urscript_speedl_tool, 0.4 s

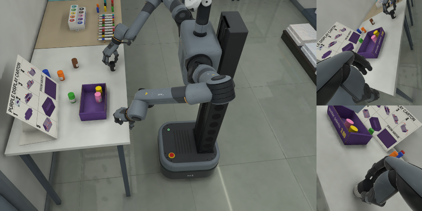R -281 1126 1330, 0 100 0, -80 0 -60, 32, tips 17 21 123, 26 70 124, 6 71 124, -13 40 66. L -140 1038 773, -2 100 1, 77 2 -63, 52, tips 16 -12 124, 27 -81 125, 6 -81 124, -13 -40 66. Base. Camera 1989, 1 76 65, 100 -2 0

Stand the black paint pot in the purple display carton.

speedl(in_tool([0.001, 0.001, 0.004, 0.00, 0.00, 0.00]), a=5) # right
rq_move(176) # right
set_thumb([0.000, -0.001, 0.000]) # right
set_index([-0.001, 0.002, 0.000]) # right
set_middle([0.000, -0.009, 0.000]) # right
set_ring([0.000, 0.000, 0.000]) # right
speedl(in_tool([0.000, 0.000, 0.000, 0.00, 0.00, 0.00]), a=5) # left
rq_move(117) # left
set_thumb([0.000, 0.000, 0.000]) # left
set_index([0.000, 0.000, 0.000]) # left
set_middle([0.000, 0.000, 0.000]) # left
set_ring([0.000, 0.000, 0.000]) # left
set_base([0.000, 0.000, 0.000])
